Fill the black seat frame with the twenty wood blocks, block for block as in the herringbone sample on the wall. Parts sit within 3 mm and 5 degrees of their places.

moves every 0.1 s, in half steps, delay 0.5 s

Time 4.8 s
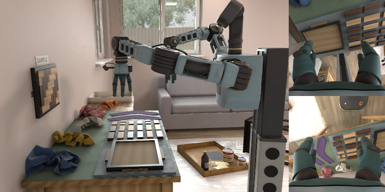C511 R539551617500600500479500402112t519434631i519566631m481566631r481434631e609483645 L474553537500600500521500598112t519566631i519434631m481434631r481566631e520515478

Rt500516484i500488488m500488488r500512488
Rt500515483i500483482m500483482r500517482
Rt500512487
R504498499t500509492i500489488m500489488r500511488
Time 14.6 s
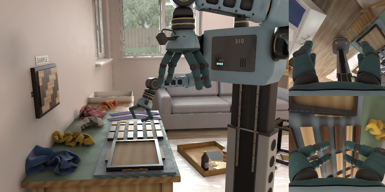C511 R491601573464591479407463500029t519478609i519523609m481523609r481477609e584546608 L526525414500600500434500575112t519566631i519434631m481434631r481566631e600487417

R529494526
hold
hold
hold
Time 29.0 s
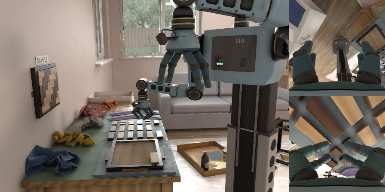C511 R499612613500600500425500566028t519478609i519522609m481522609r481478609e573562592 L526525414500600500434500575112t519566631i519434631m481434631r481566631e600487417

hold
hold
hold
hold
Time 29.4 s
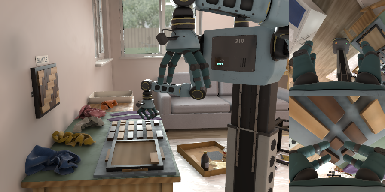C511 R503614617500600500429500570028t519478609i519522609m481522609r481478609e575562592 L525525414500600500434500575112t519566631i519434631m481434631r481566631e600487417

hold
hold
hold
R504498499
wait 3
R504510499t500505500i500496500m500496500r500504500
R503520497500498500500
R503530497t500505500i500496500m500496500r500504500
R503534497t500501500i500499500m500499500r500501500
R502528499t500503498i500495498m500495498r500505498
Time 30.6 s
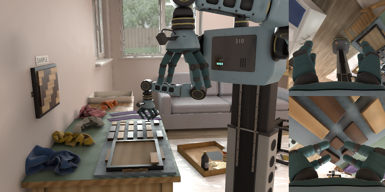C511 R503614617500600500429500570028t519478609i519522609m481522609r481478609e576562592 L525525414500600500434500575112t519566631i519434631m481434631r481566631e600487417

R503520501t500501500i500498500m500498500r500502500
R503510501t500504498i500494497m500494497r500506497
Rt500501500i500499500m500499500r500501500
Rt500499501i500501501m500501501r500499501
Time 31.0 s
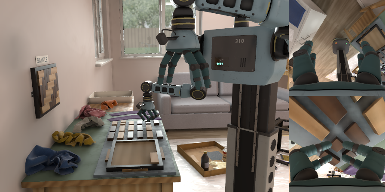C511 R504617616501600500428500569019t519483609i519518608m481518608r481482608e575562591 L525525414500600500434500575112t519566631i519434631m481434631r481566631e600487417

Ri500502502m500502502
Rr500498502
hold
Rt500505501i500496501m500496501r500504501
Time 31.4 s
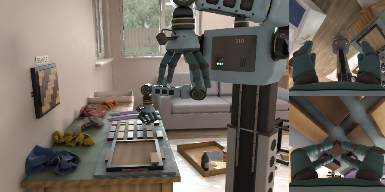C511 R504620617501600500428500569013t519486608i519515607m481514607r481486607e575563590 L525525414500600500434500575112t519566631i519434631m481434631r481566631e600487417

Rt500505500r500505500
Rt500505500i500495500m500495500r500505500
Rt500505500i500495500m500495500r500505500
Rt500501499i500498499m500498499r500502499
Rt500502498i500496497m500496497r500504497
Rt500502497i500496496m500495496r500504496
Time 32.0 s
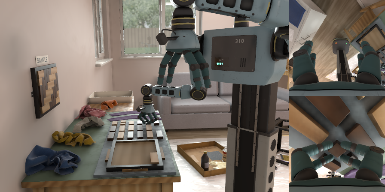C511 R504621617500600500428500569012t519486609i519514609m481514609r481486609e575563590 L525525414500600500434500575112t519566631i519434631m481434631r481566631e600487417

Ri500495496m500495496r500505496
Rt500503498m500494496
R502498499t500504497m500494495r500506495
Ri500494495m500493495r500507495
R502496499t500505497i500493495
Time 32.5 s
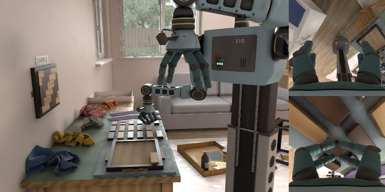C511 R504620617500600500428500569006t519489609i519511609m481512609r481489609e575563590 L525525414500600500434500575112t519566631i519434631m481434631r481566631e600487417

Rm500492494r500508495
R503494501t500505496i500492494m500491493r500509494
R503494501
R503492501t500506496i500491493m500490492r500510493
R502488499
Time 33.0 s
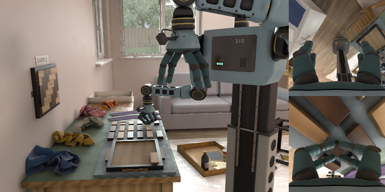C511 R504620616500600500428500569006t519489609i519512609m481512609r481489609e575563590 L525525414500600500434500575112t519566631i519434631m481434631r481566631e600487417

R502482499
R502472499500498500500
R501462497e503492514
R495456491500492500500
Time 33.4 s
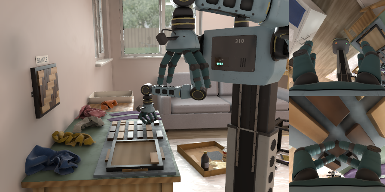C511 R504620617500600500428500569006t519489609i519512609m481512609r481489609e575563590 L525525414500600500434500575112t519566631i519434631m481434631r481566631e600487417

R487456481498486501500
R474464465498476501500
R462476450500466500500i500490493m500489492r500510492
R454488432500458500500
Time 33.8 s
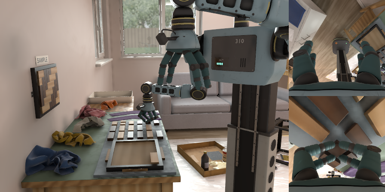C511 R504617616500600500428500569006t519489609i519512609m481512609r481489609e576562591 L525525414500600500434500575112t519566631i519434631m481434631r481566631e600487417

R449494421500456500500
R450496410498454501500
R451496401498454501500
R454496391498454501500
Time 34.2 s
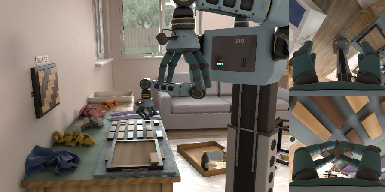C511 R501610613500600500422500563006t519489609i519511609m481512609r481489609e575561593 L526525414500600500434500575112t519566631i519434631m481434631r481566631e600487417

R456498380498454501500
R461498371498454501500
R468498362498454501500
R478498355498456501500
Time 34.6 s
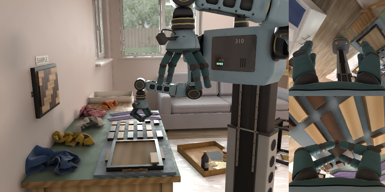C511 R491609598500600500408500539006t519489609i519511609m481512609r481489609e567562594 L525525414500600500434500575112t519566631i519434631m481434631r481566631e600487417

R491496348498456501500
R502496344499454503500
R513496344498454501500
R525496348498454501500
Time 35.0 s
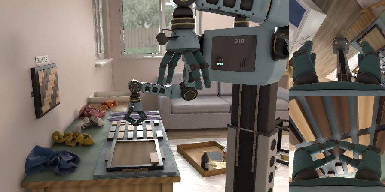C511 R485610581501600500401501517006t519489609i519511609m481512609r481489609e561563593 L525525414500600500434500575112t519566631i519434631m481434631r481566631e600487417

R538498354498454501500
R547498361496454501500
R554498369496454501500
R560498380496454500500
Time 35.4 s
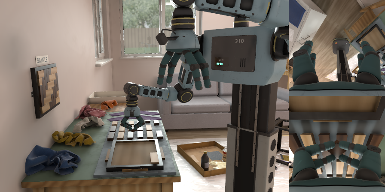C511 R483609554500600501401500489006t519489609i519511609m481512609r481489609e552566587 L525525414500600500434500575112t519566631i519434631m481434631r481566631e600487417

R564498391497454499500
R568498402497454499500
R568498413497454499500
R565502427497458499500
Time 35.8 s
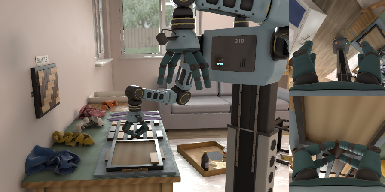C511 R490609531500600501407500464006t519489609i519511609m481512609r481489609e547567580 L525525414500600500434500575112t519566631i519434631m481434631r481566631e600487416

R556510443497464499500
R543514461500472500500
R527512475500482500500
R515508488500490500500
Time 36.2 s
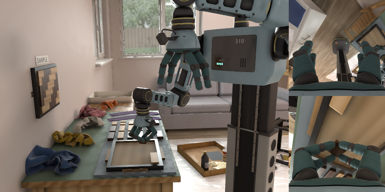C511 R500609515500600501419500441006t519489609i519511609m481512609r481489609e546569574 L526525414500600500434500575112t519566631i519434631m481434631r481566631e600487416

R507504495
R504502499497498499500
hold
hold
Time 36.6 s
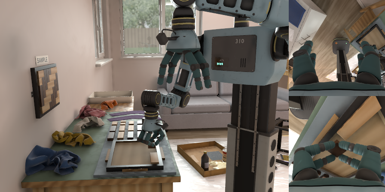C511 R507611507500600501430500428006t519489609i519511609m481512609r481489609e546569572 L526525414500600500434500575112t519566631i519434631m481434631r481566631e600487416

hold
hold
hold
hold
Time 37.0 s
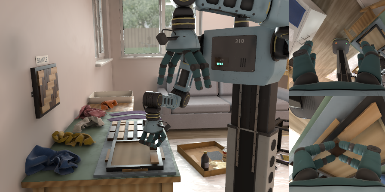C511 R508612506500600500432500427006t519489609i519511609m481512609r481489609e546569571 L526525414500600500434500575112t519566631i519434631m481434631r481566631e600487416

Rm500489491
R501498504
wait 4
R501502502
R499506503
R499510503503498501500
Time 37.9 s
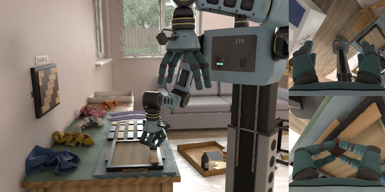C511 R508612506500600500432500427006t519489609i519511609m481512609r481489609e546569572 L526525414500600500434500575112t519566631i519434631m481434631r481566631e600487416

R499512503
R501514502t500506497r500511491
R503514501500500500500
R504514500
R504512499
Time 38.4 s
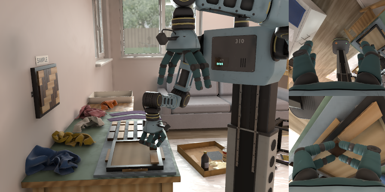C511 R507613506500600500432500427006t519489609i519511609m481512609r481489609e546569572 L526525414500600500434500575112t519566631i519434631m481434631r481566631e600487416

R506510498
R504506499
R504504499
hold
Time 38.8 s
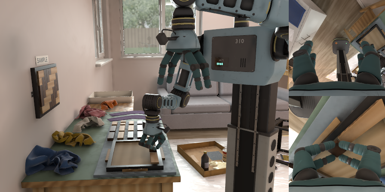C511 R507615506500600501432500426006t519489609i519511609m481512609r481489609e546569572 L526525414500600500434500575112t519566631i519434631m481434631r481566631e600487416

hold
hold
Rt500503498i500495497m500495496r500505496
Rt500499500i500501500m500501500r500499500
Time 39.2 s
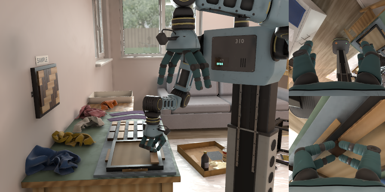C511 R508616506500600501432500426006t519489609i519511609m481512609r481489609e546569572 L526525414500600500434500575112t519566631i519434631m481434631r481566631e600487416

Rt500497500i500503500m500503500r500497500
Rt500495500i500505500m500505500r500495500
Rt500489500i500512500m500511500r500490500
Ri500512500m500509500r500491500
Ri500512500m500506500
Ri500508500
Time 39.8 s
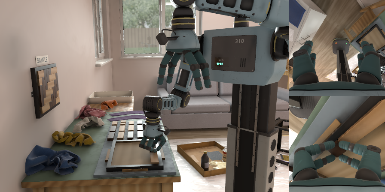C511 R508617506500600500432500426008t519488609i519512609m481512609r481488609e546569572 L526525414500600500434500575112t519566631i519434631m481434631r481566631e600487416

hold
hold
hold
R501498502i500503501
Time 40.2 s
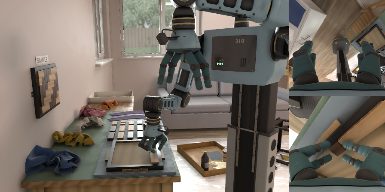C511 R508617506500600500432500426029t519478609i519523609m481522609r481479609e546569572 L526525414500600500434500575112t519566631i519434631m481434631r481566631e600487416

R501490504
R500478506500502500500
R501468519500508500500i500499500
R499466539500518500500i500498500
R499472566500530500500
R497484595500540500500i500498500
R499494618500548500500
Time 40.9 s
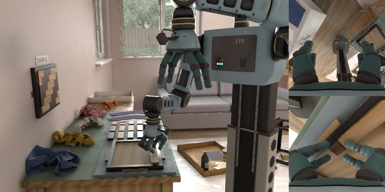C511 R508615506500600500432500426032t519477609i519525609m481522609r481477609e546569572 L526525414500600500434500575112t519566631i519434631m481434631r481566631e600487416

R500498632500552500500
R506500643502552499500
R513500651503552501500
R524502657503552501500
